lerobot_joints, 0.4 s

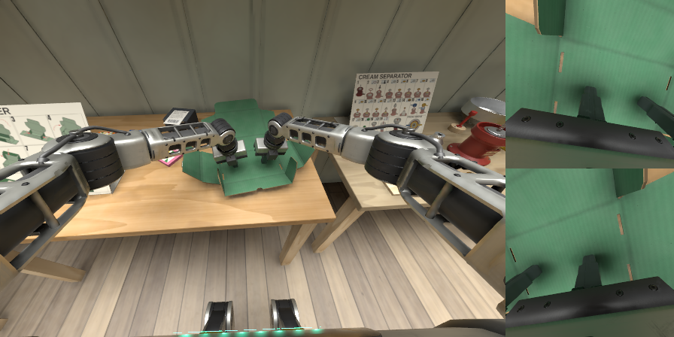R joints 71 13 -91 53 75 -58 35, 597 -62 18, 24 17 -96, 16 -98 -14, 0. L joints 72 14 -95 62 68 -59 65, 578 55 18, 29 -9 -95, 15 -98 14, 0. Torso joints 419. Base. Head -2 48. Camera 118 -2 509, 66 -2 -75, -3 -100 0
{"right_j1.pos": 70.9, "right_j2.pos": 13.0, "right_j3.pos": -90.6, "right_j4.pos": 53.3, "right_j5.pos": 75.5, "right_j6.pos": -58.0, "right_j7.pos": 34.8, "right_grip.pos": 0, "left_j1.pos": 72.3, "left_j2.pos": 14.0, "left_j3.pos": -95.3, "left_j4.pos": 62.2, "left_j5.pos": 68.0, "left_j6.pos": -59.3, "left_j7.pos": 65.2, "left_grip.pos": 0, "t1.pos": 418.6, "forward.pos": 0.0, "left.pos": 0.0, "turn_left.pos": 0.0, "pan.pos": -1.7, "tilt.pos": 48.5}

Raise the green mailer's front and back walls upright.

{"right_j1.pos": 71.7, "right_j2.pos": 20.5, "right_j3.pos": -95.5, "right_j4.pos": 73.4, "right_j5.pos": 68.7, "right_j6.pos": -58.7, "right_j7.pos": 55.0, "right_grip.pos": 0, "left_j1.pos": 73.2, "left_j2.pos": 20.7, "left_j3.pos": -99.1, "left_j4.pos": 77.1, "left_j5.pos": 65.8, "left_j6.pos": -59.0, "left_j7.pos": 70.4, "left_grip.pos": 0, "t1.pos": 417.5, "forward.pos": -0.1, "left.pos": 0.0, "turn_left.pos": 0.0, "pan.pos": -1.8, "tilt.pos": 48.4}
